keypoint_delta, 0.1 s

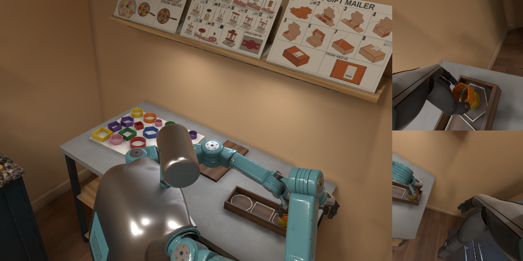R 377 720 637, 0 100 0, 89 0 45, 96, tips 15 -12 123, 21 106 124, 4 106 125. L 440 1031 945, 0 100 0, -88 0 -48, 30, tips 15 -15 124, 15 -76 125, 6 -45 63. Base. Camera 1110, 3 56 83, 100 -6 0

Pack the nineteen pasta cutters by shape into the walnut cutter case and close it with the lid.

L500506500514500507486500493t500489499i501510499m500500500
